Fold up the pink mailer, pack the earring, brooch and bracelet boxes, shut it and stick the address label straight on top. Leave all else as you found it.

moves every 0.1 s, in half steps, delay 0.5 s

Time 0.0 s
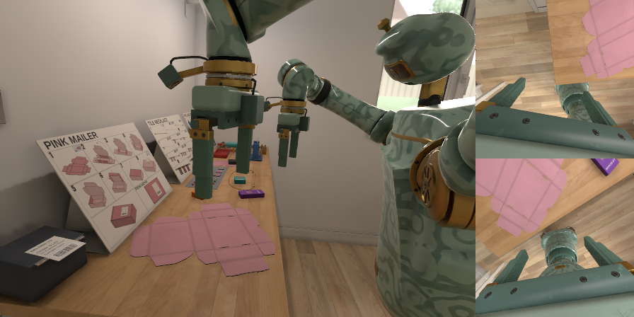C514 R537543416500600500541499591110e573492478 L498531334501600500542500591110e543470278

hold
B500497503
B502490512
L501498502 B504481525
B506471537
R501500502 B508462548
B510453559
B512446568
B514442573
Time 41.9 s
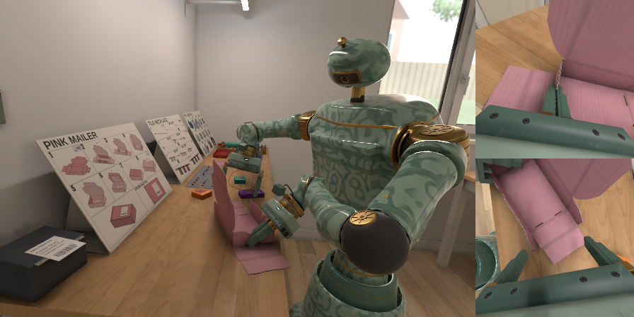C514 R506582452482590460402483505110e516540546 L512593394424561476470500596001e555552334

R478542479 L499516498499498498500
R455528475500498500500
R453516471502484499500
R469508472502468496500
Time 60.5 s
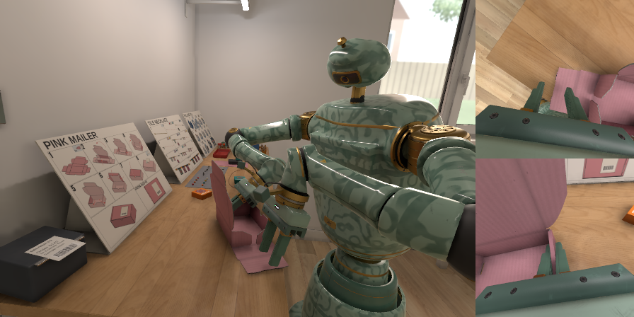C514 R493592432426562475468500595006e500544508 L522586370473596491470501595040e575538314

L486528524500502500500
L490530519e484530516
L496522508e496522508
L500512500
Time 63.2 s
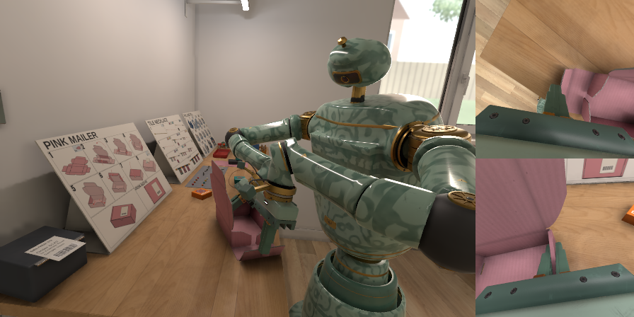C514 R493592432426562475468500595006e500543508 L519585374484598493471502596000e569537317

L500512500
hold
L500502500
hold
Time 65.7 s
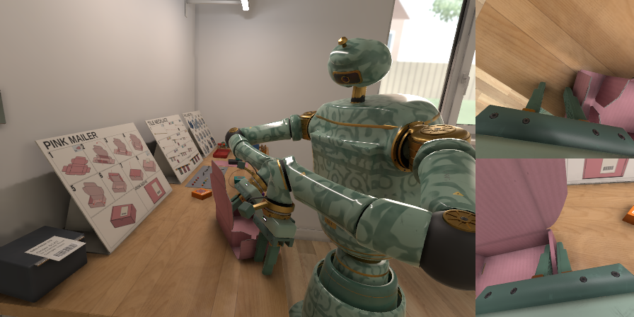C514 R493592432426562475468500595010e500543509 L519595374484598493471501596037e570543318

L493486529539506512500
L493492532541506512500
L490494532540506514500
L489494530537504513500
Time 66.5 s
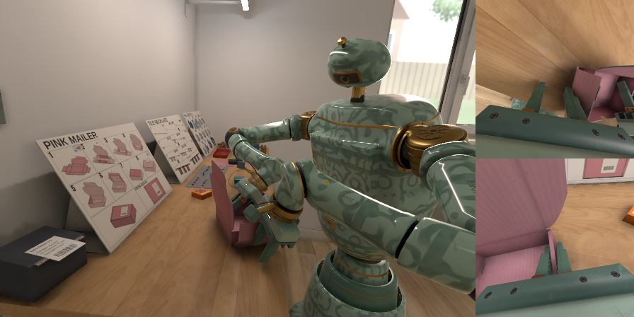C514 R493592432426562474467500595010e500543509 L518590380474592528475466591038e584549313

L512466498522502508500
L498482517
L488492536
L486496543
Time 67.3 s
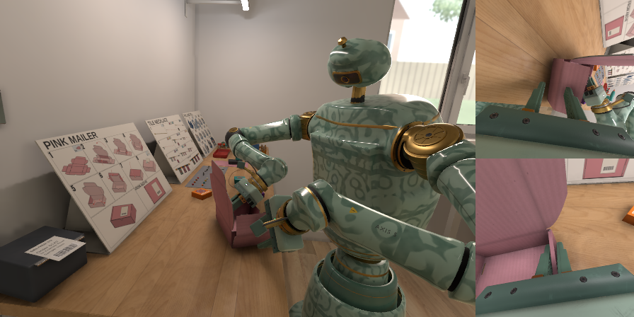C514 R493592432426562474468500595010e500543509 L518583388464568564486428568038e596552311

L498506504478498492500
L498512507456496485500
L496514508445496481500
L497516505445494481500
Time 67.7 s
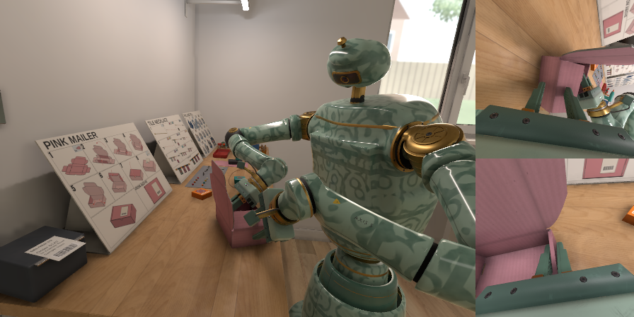C514 R493592432426562474468500595010e500543509 L515582396465568564486429569038e589555314

L498516501446494482500
L500518497450496484500
L501518492459496485500
L501516492466496487500
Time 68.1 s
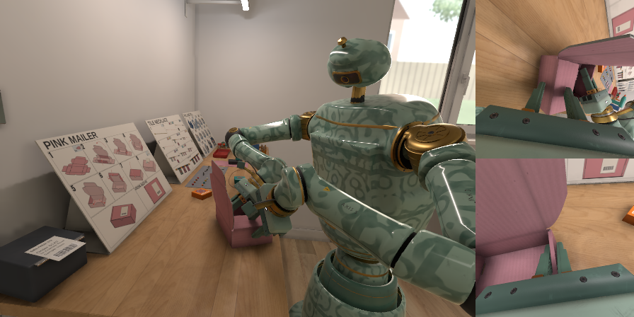C514 R493592432426562474468500595010e500543509 L515583398466576556483436575038e581553316

L502510493478498492500
hold
L500502497
hold
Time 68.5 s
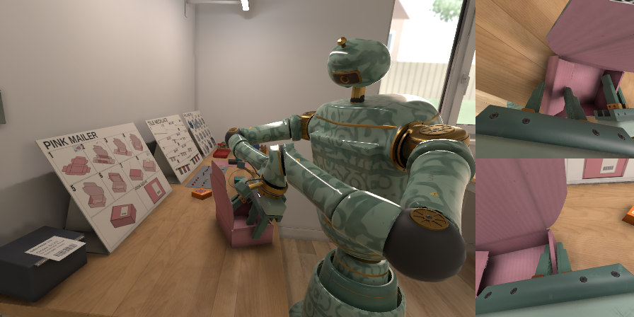C514 R493592432426562475468500595010e500543509 L515587398476596518474476593038e562544324

L496502498498500504476
L486502493489500525500e503514500
L475504489480498548500
L469504484473496561500
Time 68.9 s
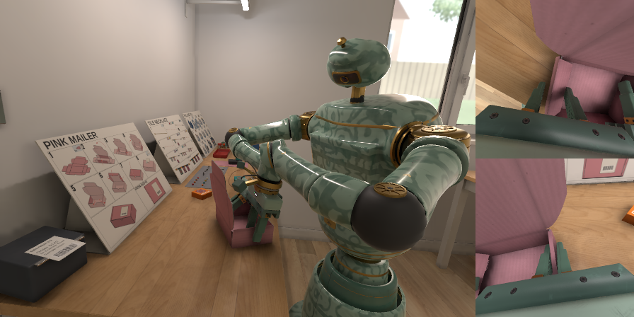C514 R493592432426562475468500595010e500543509 L515589397481598501471493595038e555539329

L466502484473496564500
L466502484473496564500
L467502486476496562500
L478502489484498540500
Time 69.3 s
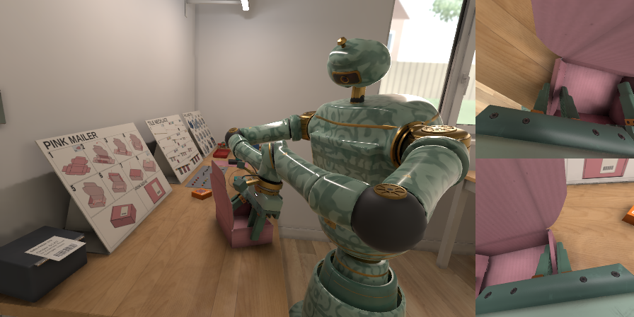C514 R493592432426562475468500595010e500543509 L514589396475597499472494596015e555540330

L491500495493500516500
hold
hold
L499502498500500500497
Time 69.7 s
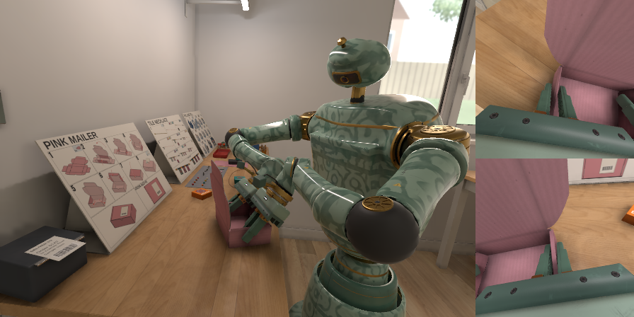C514 R493592432426562475469500595010e500544508 L508589394436575482471498596015e555546332

hold
L500502497499498498497
hold
L497500497499500498497
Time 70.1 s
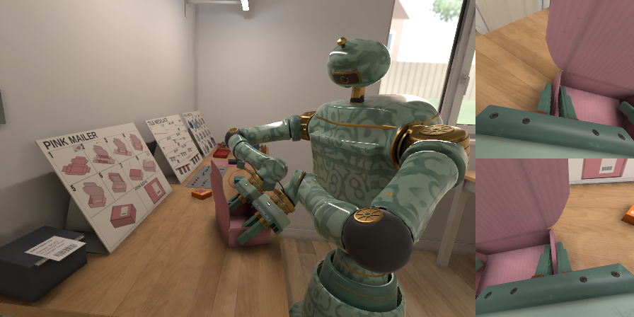C514 R493592432425562475469500595010e500544508 L505589393424561477471499596015e555550333

L497500497500500500500
L497502497
L497510497
L496518495
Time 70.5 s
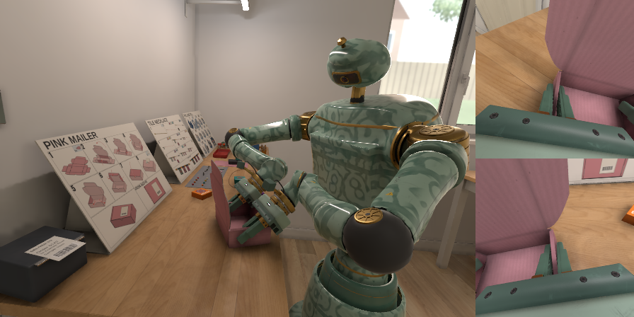C514 R493592432426562475469500595010e500544508 L505589393424561478471499596009e555550333

L496526495
L496536495
hold
L499532496
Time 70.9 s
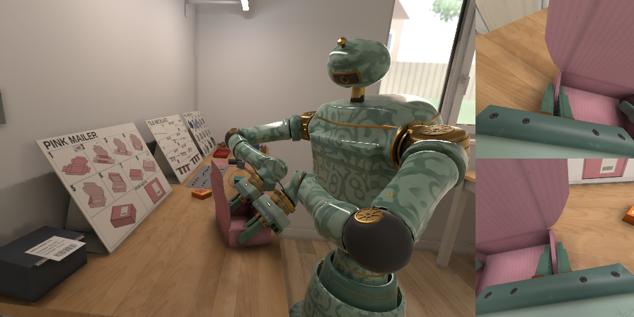C514 R493592432426562475468500595010e500544508 L505590393424561478472500596006e555550333

hold
hold
hold
R509474508500498503540 L505480496500498500533e499492498
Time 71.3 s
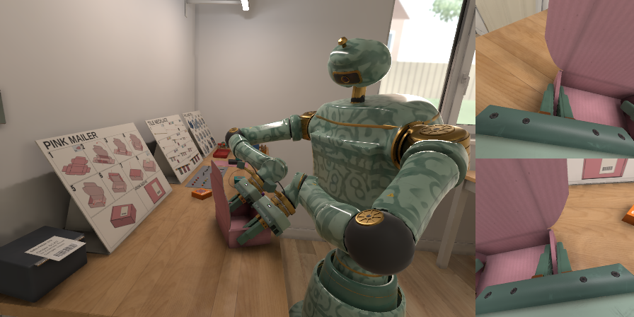C514 R493591432425562475469500595010e500544508 L505590393423559477471500596007e556551333

R518436519500498503540 L512432495e492472496
R521406529498498504540 L513388497e486452496
R515412540502498499531 L520380502e480438498
R487436544507496484500 L509380505e474418503
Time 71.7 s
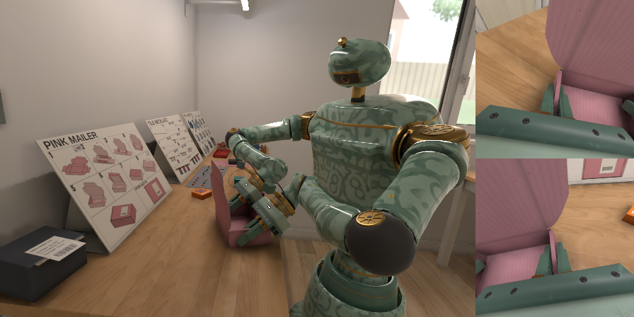C514 R493592432425562475469500595010e500544508 L505591393424561478472500596007e556551333

R461458550514494470500 L500384503499502498500e478392502
R463466572515492464500 L494394489498510494500e508406478
R480468595513492463500 L494406468497522490500e543450451
R501470611513492463500 L502432433496534485500
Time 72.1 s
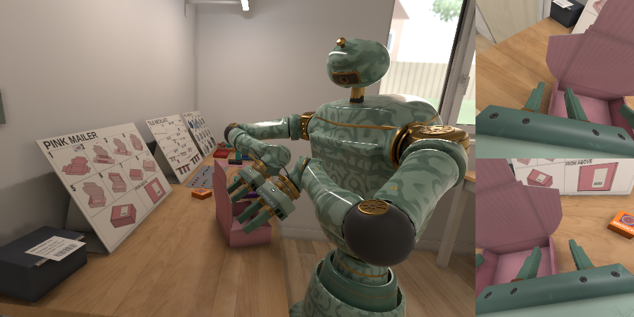C514 R496581435425562474468500595055e500539511 L507580392424561477471500596040e554546332

R513474616515492464500 L514458400496542483500
R518478612515490464500 L540474376495546481500
R516482601515492464500 L571482366493548482500
R511490564509496477500 L604494375492548484500
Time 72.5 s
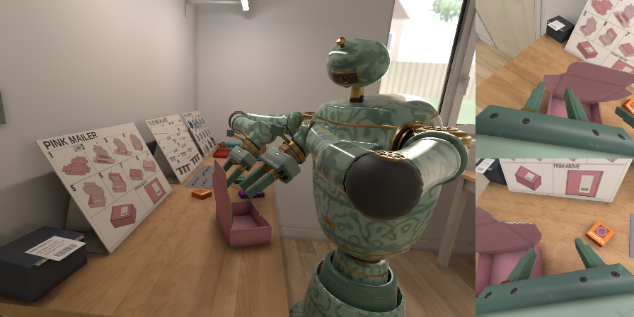C514 R490570449441577478463499593077e503527528 L507554391425563480476501597040e552528331

R505496525 L627506387492548481500
L638516416492548481500
L639524442492550478500
L633540460494552477500
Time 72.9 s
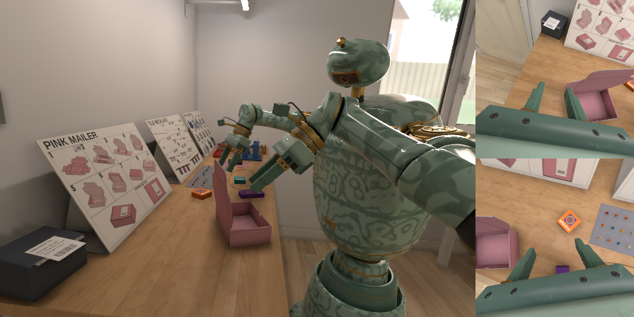C514 R492565472464591483457500590077e519521552 L512545370431572500506505600040e577531312

L617558468494552477500
L588580466494550477500
R500500500 L559592464494546477500
L531566477496530483500
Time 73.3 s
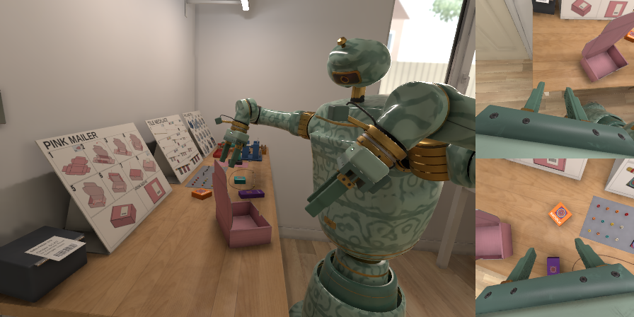C514 R493564477470594485456501590077e524521557 L538547348444581518540507592040e627522306

L512528493
L506504501
hold
hold
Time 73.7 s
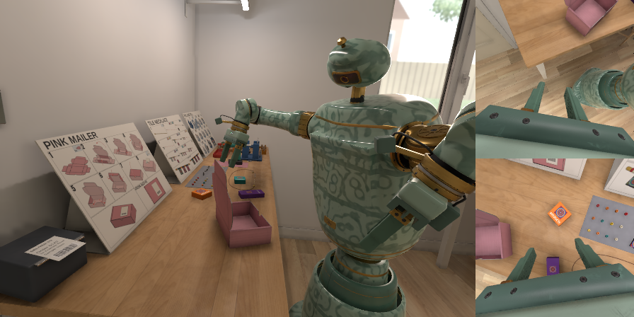C514 R493564478470594485456500590077e524521556 L558557342462588529567504574040e651510317

L500502500502502499500
B500500496
L501500502500500500500 B500501485
B500503469
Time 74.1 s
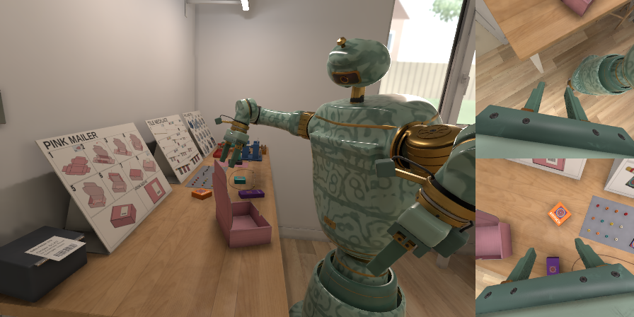C514 R493564478470594485456500590077e524521556 L562565339472591532576500565040e649511316

B501505453
B501506440
B501506432
B500506429
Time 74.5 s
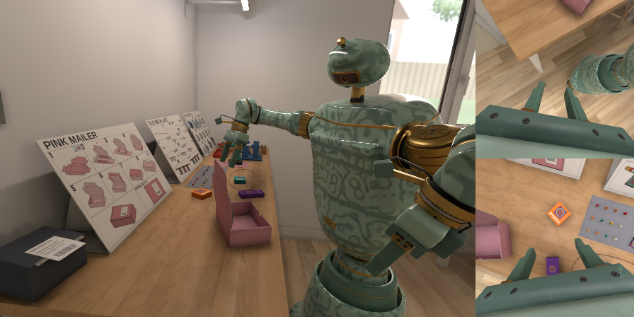C514 R493564478470594485457500590077e524521557 L561565339473591533577500564040e648511315

B500506430
B501506437
B501505446
B500504461
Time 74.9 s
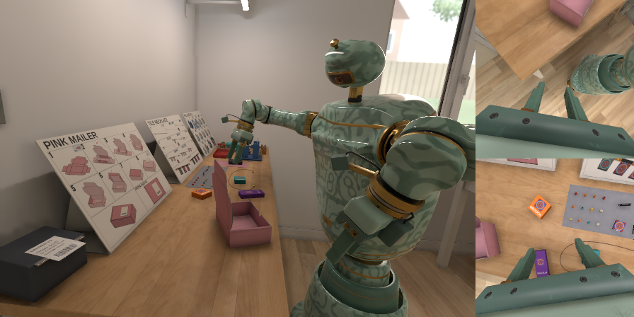C514 R499564494468594490470500596077e538521566 L546566347478591536585500552040e632511311

B500502478
hold
hold
hold
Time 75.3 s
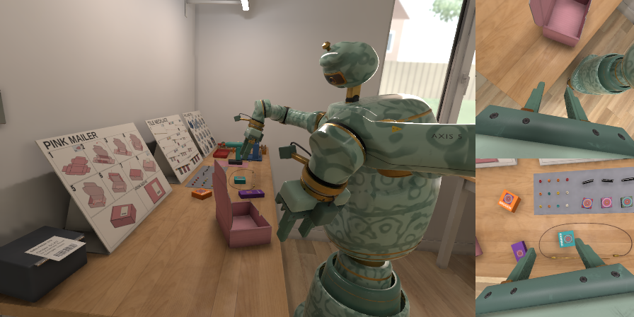C514 R511564514467594496489500599077e563521577 L529565360485591539594500535040e606511309

hold
R501528502
R500558503
R498572504
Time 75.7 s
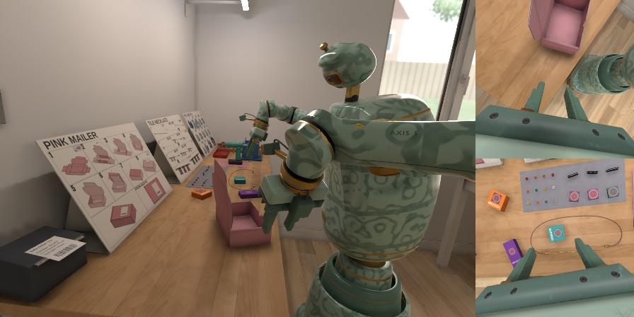C514 R515564519467594498495500600077e574521580 L524565365488591540596500529040e595511309

R498566504500498500500
R500542503
hold
hold
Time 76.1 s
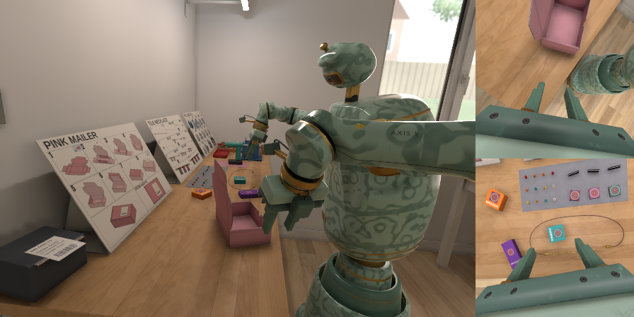C514 R515568519467594498495500600077e573521580 L524565364488591540596500529040e595511309

hold
hold
R500500500
R493512501
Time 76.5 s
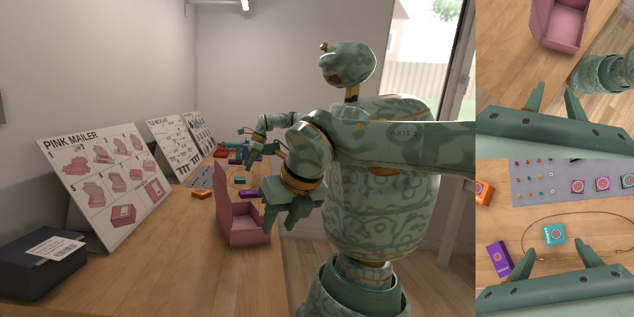C514 R514579520467595498494500600077e574527580 L524565365488591540596500529040e595511309

R480534498
R472548497502498499500
R472550497
R479546499
R487544500
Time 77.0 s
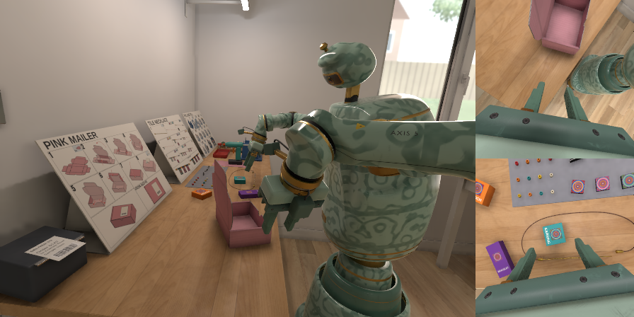C514 R514579520467594498494500600077e574527580 L524565365488591540596500530040e595511309

R494534499
R499518498
hold
hold
